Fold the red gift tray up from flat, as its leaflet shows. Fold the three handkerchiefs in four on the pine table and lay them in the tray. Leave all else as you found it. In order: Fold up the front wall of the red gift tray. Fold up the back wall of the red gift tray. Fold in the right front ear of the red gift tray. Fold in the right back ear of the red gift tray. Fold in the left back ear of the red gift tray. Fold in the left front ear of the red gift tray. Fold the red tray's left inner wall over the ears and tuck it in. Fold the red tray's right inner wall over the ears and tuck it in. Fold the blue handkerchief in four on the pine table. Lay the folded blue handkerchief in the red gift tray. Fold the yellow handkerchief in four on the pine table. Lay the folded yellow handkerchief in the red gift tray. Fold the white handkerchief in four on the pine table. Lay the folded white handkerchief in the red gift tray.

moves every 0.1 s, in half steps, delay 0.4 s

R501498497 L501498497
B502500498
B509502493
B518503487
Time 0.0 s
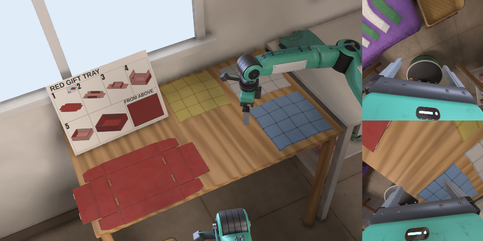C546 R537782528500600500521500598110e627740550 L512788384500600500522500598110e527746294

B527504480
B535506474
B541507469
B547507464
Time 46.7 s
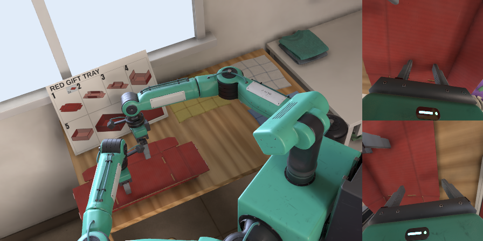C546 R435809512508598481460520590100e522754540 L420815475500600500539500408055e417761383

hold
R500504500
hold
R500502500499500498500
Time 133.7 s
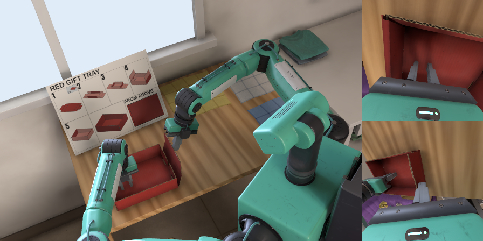C546 R467788494470595488588532536000e554741561 L420815475500600500592500538023e417760382

hold
hold
hold
hold
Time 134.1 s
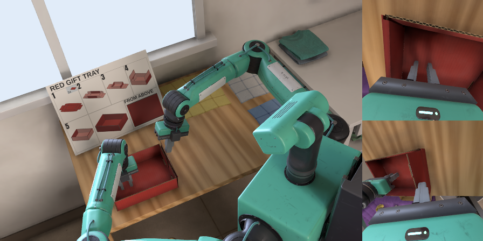C546 R462787492476597490589526537000e545738556 L420815475500600501592500538023e417760382

hold
R498500501
hold
hold
hold
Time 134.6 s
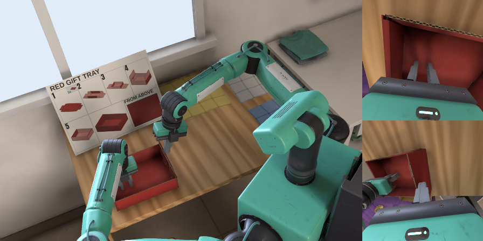C546 R460787491477597491590525537000e544738556 L420815475500600501592500538023e417760382

R496502501499500498510
R494504500501500496518
R492508496502500493500
R490510495504500492517
R491518497504500492500
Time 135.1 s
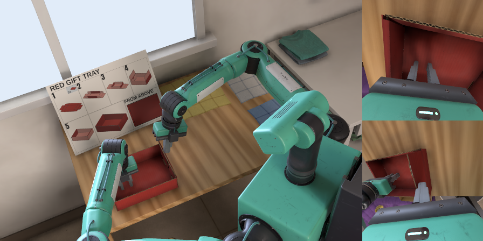C546 R460787491477597491590525537000e544738556 L420815475500600501592500538023e417760382

R491522497502500493513
R493528498502500493500
R495526497501500497506
R497526497
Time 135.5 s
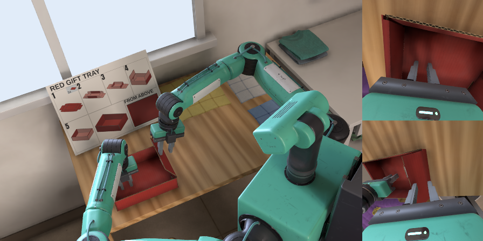C546 R459788491482598492591520537034e541738554 L420815475500600501592500538023e417760382

R497522499
R499516498501500497500
R500512500
hold
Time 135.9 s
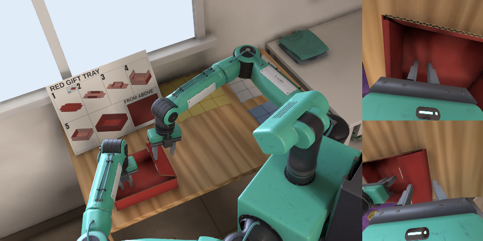C546 R457793491485599494591516537054e538740552 L420815475500600501592500538023e417760382

R502504499500500500503
hold
hold
hold
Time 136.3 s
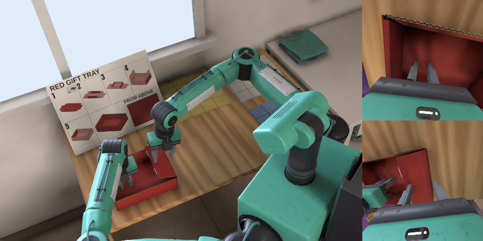C546 R456796490485599494591516537053e537742551 L420815475500600501592500538023e417760382

hold
R502504499
R502506499
R500508500
R500510500
R500512500498500501497
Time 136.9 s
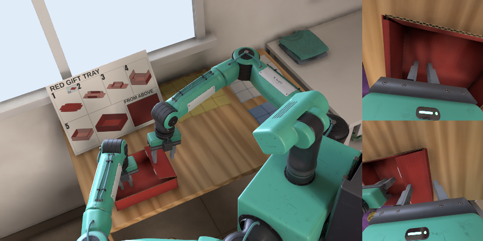C546 R456797490485599494591516537057e537742552 L420815475500600501592500538023e417760382

R500512500
R500514500500500500497
R500514500501500497500
R500514500503500495500
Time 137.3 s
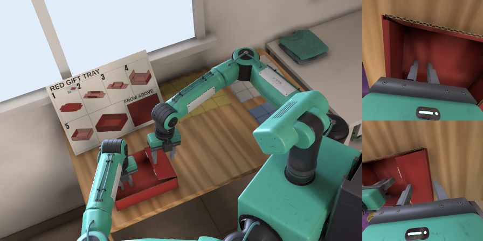C546 R456798490485599494591516537057e537743552 L420815475500600501592500538023e417760382

R500512500503500495496
R500512500503500495500
R500512500502500493500
R500510500
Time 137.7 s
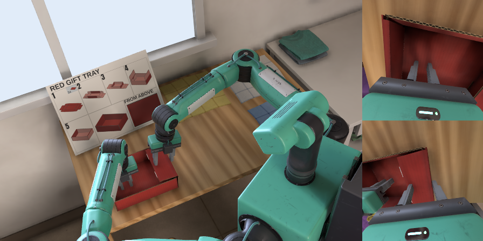C546 R456800490485599493591517537051e537744552 L420815475500600501592500538023e417760382

R500508500501500496500
hold
R500502500500500500497
Re499492498
